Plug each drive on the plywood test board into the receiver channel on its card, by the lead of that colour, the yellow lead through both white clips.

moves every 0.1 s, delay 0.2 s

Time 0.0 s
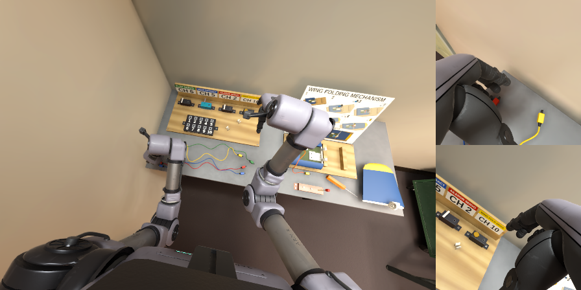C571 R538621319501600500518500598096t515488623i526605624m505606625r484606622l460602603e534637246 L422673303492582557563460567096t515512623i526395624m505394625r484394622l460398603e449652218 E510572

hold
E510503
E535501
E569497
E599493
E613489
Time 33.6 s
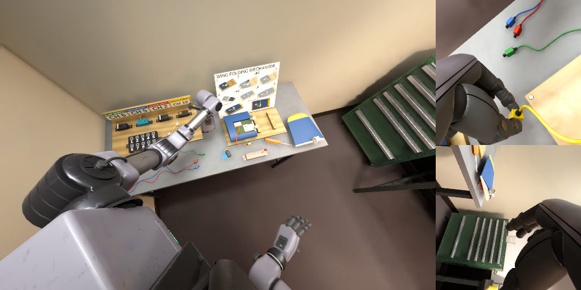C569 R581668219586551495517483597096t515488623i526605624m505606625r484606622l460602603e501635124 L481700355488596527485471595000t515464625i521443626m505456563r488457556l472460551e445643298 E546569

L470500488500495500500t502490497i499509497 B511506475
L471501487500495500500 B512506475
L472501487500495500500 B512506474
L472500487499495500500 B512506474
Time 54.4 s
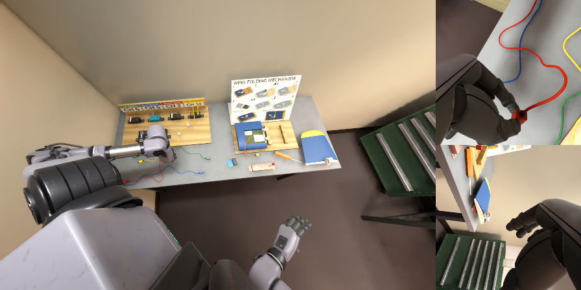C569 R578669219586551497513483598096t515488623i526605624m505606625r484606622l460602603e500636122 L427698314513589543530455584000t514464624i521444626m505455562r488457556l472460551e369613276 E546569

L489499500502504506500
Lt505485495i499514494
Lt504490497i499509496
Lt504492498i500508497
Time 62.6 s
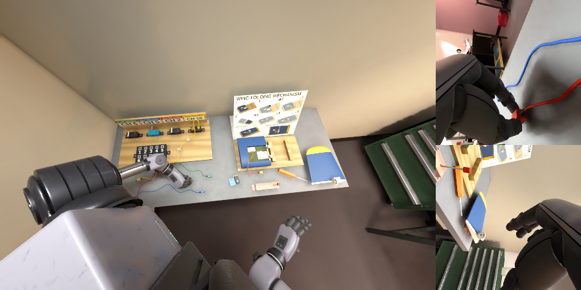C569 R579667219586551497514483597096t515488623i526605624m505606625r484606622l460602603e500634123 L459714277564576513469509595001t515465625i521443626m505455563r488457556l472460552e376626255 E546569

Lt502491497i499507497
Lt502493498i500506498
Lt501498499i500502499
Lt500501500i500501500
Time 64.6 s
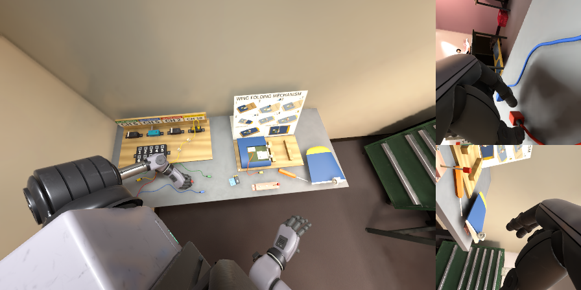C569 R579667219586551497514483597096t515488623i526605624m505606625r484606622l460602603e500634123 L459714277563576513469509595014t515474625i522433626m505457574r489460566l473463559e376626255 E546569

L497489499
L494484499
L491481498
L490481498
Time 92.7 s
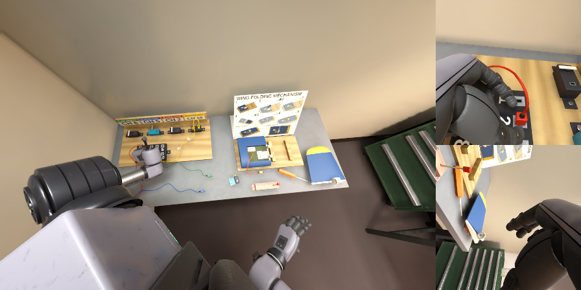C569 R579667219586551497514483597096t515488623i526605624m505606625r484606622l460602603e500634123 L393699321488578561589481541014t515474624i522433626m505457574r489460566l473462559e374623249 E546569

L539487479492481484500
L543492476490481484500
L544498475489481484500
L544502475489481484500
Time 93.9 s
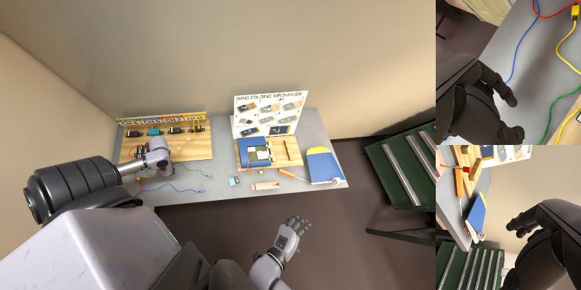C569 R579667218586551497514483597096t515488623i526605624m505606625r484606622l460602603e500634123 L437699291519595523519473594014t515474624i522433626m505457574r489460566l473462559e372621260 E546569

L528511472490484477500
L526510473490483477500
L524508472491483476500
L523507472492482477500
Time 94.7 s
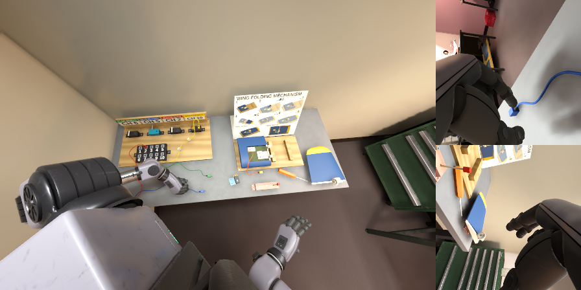C569 R579667218586551497514483597096t515488623i526605624m505606625r484606622l460602603e500634123 L459705268564574521465504594014t515474624i522433626m505457574r489460566l473462559e370617246 E546569

L503500495
hold
hold
hold
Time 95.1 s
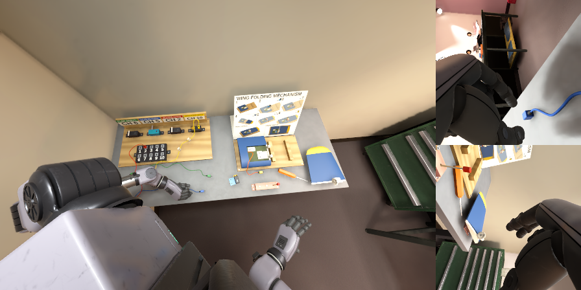C569 R579667219586551497514483597096t515488623i526605624m505606625r484606622l460602603e500634123 L461705264570567525457511590014t515474624i522433626m505457574r489460566l473462559e370617243 E546569

B499500495
B495502482
B490506464
B486510448
B483512437
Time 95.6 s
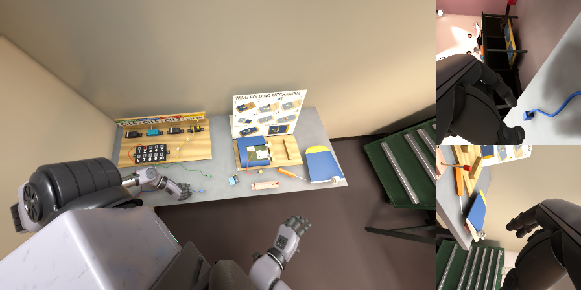C569 R578667214586551493518483597096t515488623i526605624m505606625r484606622l460602603e495634121 L462705264571567523461511591014t515474624i522433626m505457574r489460566l473462559e370617246 E546569

B483512434
B483512436
B486510447
B490507461
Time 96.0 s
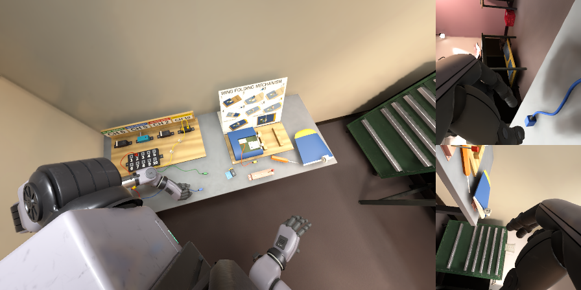C568 R580668216586551494517483597096t515488623i526605624m505606625r484606622l460602603e496634122 L465705265571567523461511591014t515474624i522433626m505457574r489460566l473462559e373617250 E546569

B495503480
hold
hold
hold
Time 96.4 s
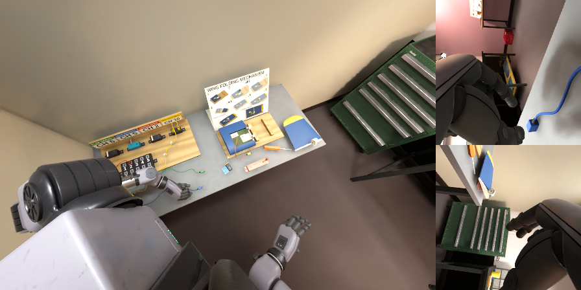C569 R579668219586551496515482597096t515488623i526605624m505606625r484606622l460602603e500635123 L462705265570567525458511590014t515474624i522433626m505457574r489460566l473462559e370617245 E546569

hold
hold
L504502501500499500500
L509504501500498500500
L516508502500496500500
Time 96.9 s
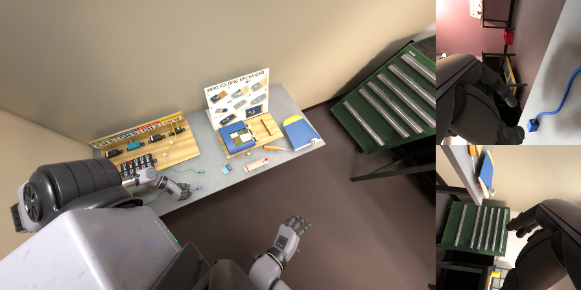C569 R579668220586551497514483597096t515488623i526605624m505606625r484606622l460602603e500635124 L462706265570567525457511590014t515474624i522433626m505457574r489460566l473462559e371618244 E546569

L520512503500495500500
L522516504500495500500
L520517504500495500500
L514515503
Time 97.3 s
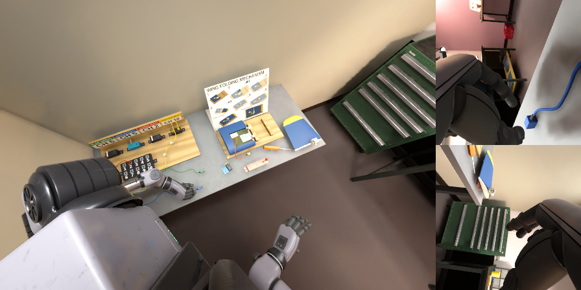C569 R579668219586551496514483597096t515488623i526605624m505606625r484606622l460602603e500635124 L469710267568567530452511587014t515474624i522433626m505457574r489460566l473462559e379625237 E546569

L508511502
L502506501
L500504500
hold
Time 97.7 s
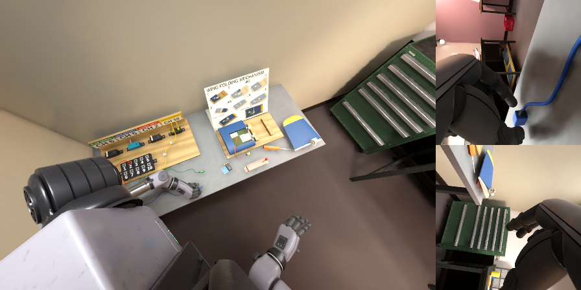C569 R579668220586551497514483597096t515488623i526605624m505606625r484606622l460602603e500635124 L473715268567567531449511586014t515474624i522433626m505457574r489460566l473462559e384630234 E546569

hold
Lt500499500i500502500
Lt500496500i500505500
hold
Lt500496500i500506500
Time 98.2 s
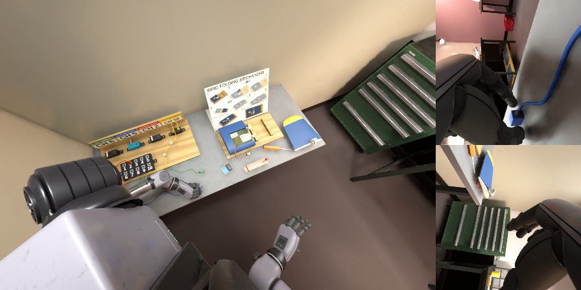C569 R579668219586551497514483597096t515488623i526605624m505606625r484606622l460602603e500635124 L473715267568567531449511586012t515473624i522434626m505457574r489460566l473462559e385630234 E546569

Lt500496500i499507499
Li499508499
Lt500496500i499508499
Lt500496500
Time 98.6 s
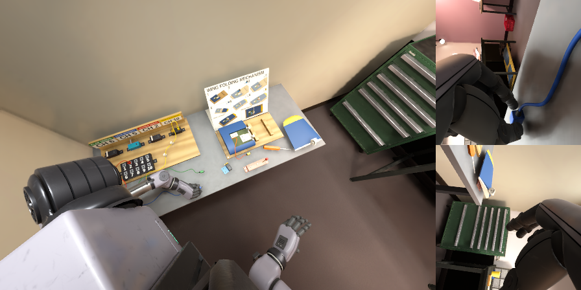C569 R579668219586551497514483597096t515488623i526605624m505606625r484606622l460602603e500635124 L473715267568567531449511586005t515468624i522438626m505457574r489460566l473462559e385630234 E546569

Lt500496500i499507499
Lt500496500i499508499
Lt500498499i499506498
Lt501492497i499512495m500500498r500500498l500500499
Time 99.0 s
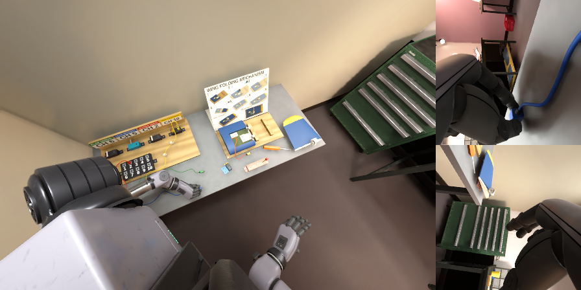C569 R579668219586551497514483597096t515488623i526605624m505606625r484606622l460602603e500635124 L473715267568567531450511586001t515465625i521441627m505457574r489460566l473462559e385630234 E546569

Lt502485494i499518492m500500497r500500497l500500497
Lt502483494i498518492m500500497
L499501501m500500497r500500497
Lt504485495m500500497r500500497l500500498
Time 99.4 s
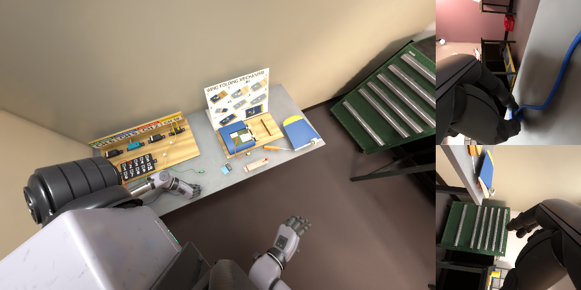C569 R579668219586551497514483597096t515488623i526605624m505606625r484606622l460602603e500635124 L473715267568567531449511586000t513463623i521443626m505457572r489460563l473462557e385630234 E546569

Lm500500497l500500498
Lm500500497r500500497l500500498
Lt505485495m500500497l500500498
L499500501m500500497r500499497l500499498
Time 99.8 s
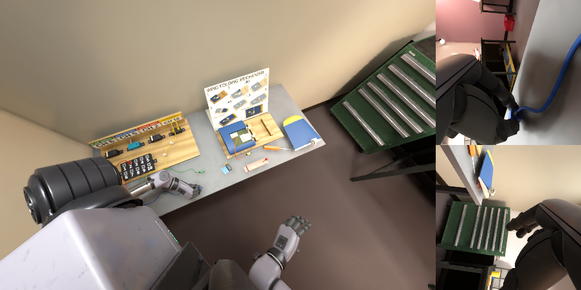C569 R579668219586551497514483597096t515488623i526605624m505606625r484606622l460602603e500635124 L473715267568567531449511586000t513463623i521443626m505457568r489460559l473462555e385630234 E546569

L499497501
L498492501500500501500m500500497l500499498
L491485503501503504500t505490497i499513495m500499498r500499499
L482480507502506509500t504494499i499509497m500499498l500499499
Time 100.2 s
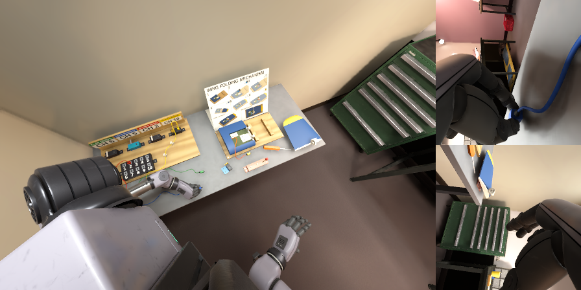C569 R579668219586551497514483597096t515488623i526605624m505606625r484606622l460602603e500635124 L473714268567567531449511586000t513463624i521443626m505457565r488459557l473461553e384629234 E546569

L470480512504511515500m500499499r500498499l500499499
L461482515505515520500t503492498
L454485518506517523500t503489497i499511496
L452487519507518524500t503488496i499512495l500499500
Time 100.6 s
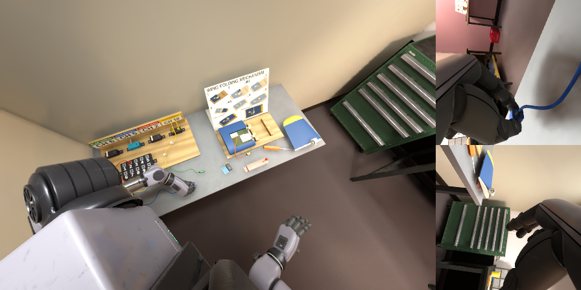C569 R579668219586551497514483597096t515488623i526605624m505606625r484606622l460602603e500635124 L461706272557578526462498592000t515465625i521443626m505455563r488457556l472460551e374621242 E546569

L451487519507518525500t503486495i499514494
L451487518507519526500t504485494i499516493
L451487518507519526500t504483494i499517493
L452488517506518525500
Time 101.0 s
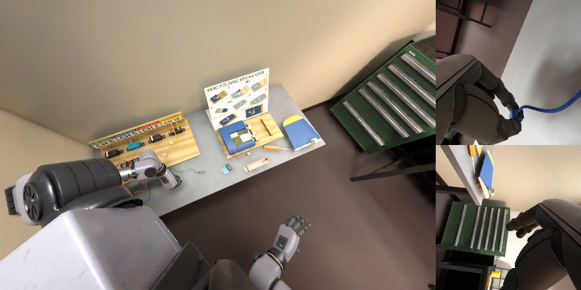C569 R579668220586551497514482597096t515488623i526605624m505606625r484606622l460602603e500635124 L438701280530593522495478597000t515464624i521443626m505455563r488457556l472460551e365611259 E546569

L450488518506518526500
L450489518507519526500
L451491517507519526500
L450493516507519526500
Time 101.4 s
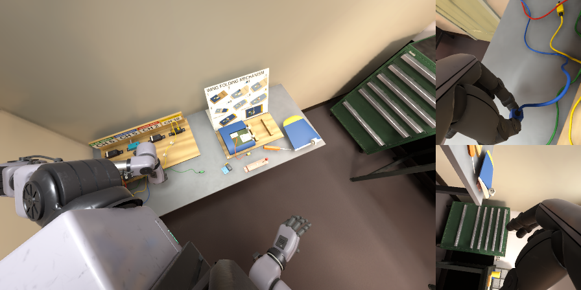C569 R579668220586551497514482597096t515488623i526605624m505606625r484606622l460602603e500635124 L420696287506596526525473593000t515464624i521443626m505455563r488457556l472460551e363605267 E546569

L449496517507518527500
L450500516506518526500
L453504513506517525500
L457506512505516523500
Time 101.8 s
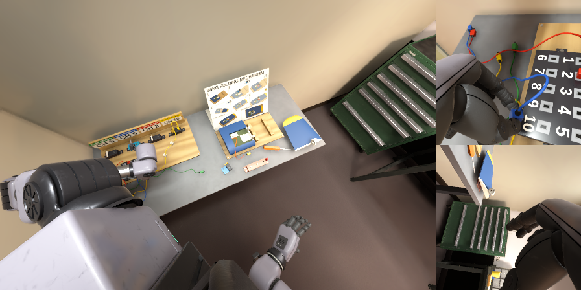C569 R579668219586551497514483597096t515488623i526605624m505606625r484606622l460602603e500635124 L397694296479590538559481578000t515464624i521443626m505455563r488457556l472460551e366613254 E546569

L468505508504512518500
L479504506503508512500
L489503502502504506500
Lt504486495i499515494
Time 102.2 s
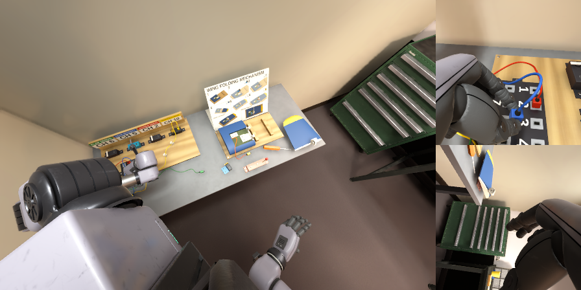C569 R579668219586551497514483597096t515488623i526605624m505606625r484606622l460602603e500635124 L384696300467582547573491567000t515464624i521443626m505455563r488457556l472460551e371619244 E546569

Lt503492497i499510496
Lt503493498i499508497
B501500500
B509497500
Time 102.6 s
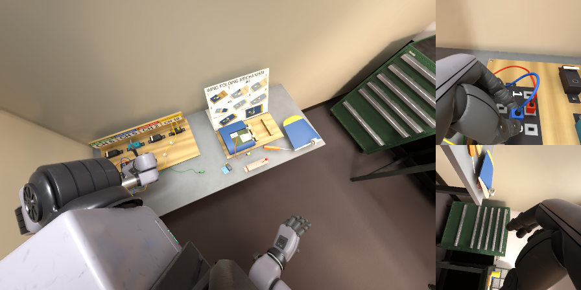C569 R579668219586551497514483597096t515488623i526605624m505606625r484606622l460602603e500635124 L384696299466581548574491567000t515465624i521443626m505455563r488457556l472460551e372619243 E546569

Lm500500501 B522492500
B533488500
B532489500
B519493500
